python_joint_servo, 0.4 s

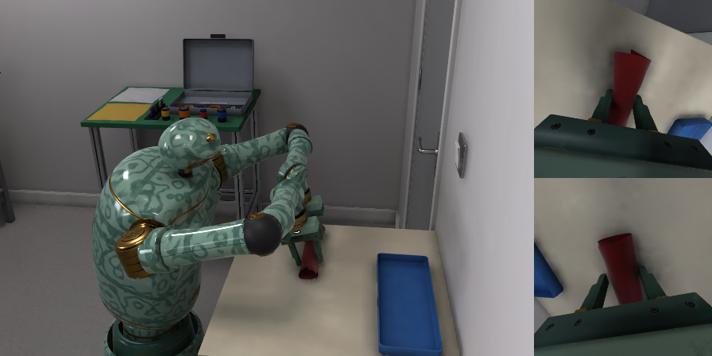R joints 127 5 -100 105 -121 95 157, 496 52 25, 29 3 -96, -95 -8 -29, 54. L joints 120 47 -93 133 116 -107 35, 485 171 27, 29 2 -96, 95 9 29, 35. Torso joints 133. Base. Camera 742 -1263 933, -24 87 -44, 97 25 -3
right.servo_j([2.218, 0.081, -1.738, 1.827, -2.107, 1.651, 2.741])
right.gripper.move(0.054)
left.servo_j([2.103, 0.823, -1.623, 2.314, 2.025, -1.876, 0.614])
left.gripper.move(0.035)
torso.move(0.133)
base.move(0.000, 0.000, 0.000)

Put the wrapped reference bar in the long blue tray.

right.servo_j([2.222, 0.078, -1.741, 1.829, -2.112, 1.653, 2.745])
right.gripper.move(0.026)
left.servo_j([2.100, 0.821, -1.627, 2.313, 2.022, -1.876, 0.613])
left.gripper.move(0.026)
